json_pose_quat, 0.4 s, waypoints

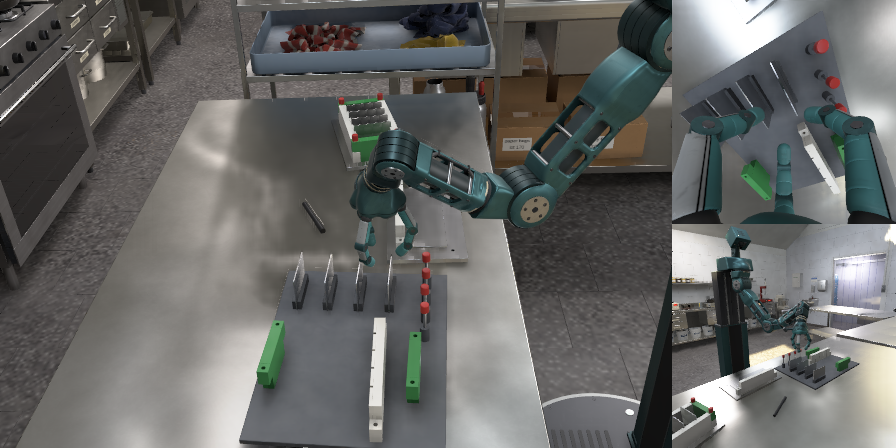R 540 75 145, -1 -1 -100, -50 87 0, 54, tips 0 -35 152, 31 18 152, -30 18 152. Base. Camera 490 1200 953, 9 -83 -55, -100 -7 -6
{"arm": {"position": [0.540, 0.075, 0.145], "rotation": [0.004, 0.259, -0.966, 0.002], "gripper": 0.054, "thumb": [0.000, -0.035, 0.152], "index": [0.031, 0.018, 0.152], "middle": [-0.030, 0.018, 0.152]}, "base": [0.000, 0.000, 0.000]}

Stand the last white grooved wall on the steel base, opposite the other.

{"arm": {"position": [0.550, 0.226, 0.125], "rotation": [0.001, 0.255, -0.967, -0.003]}}
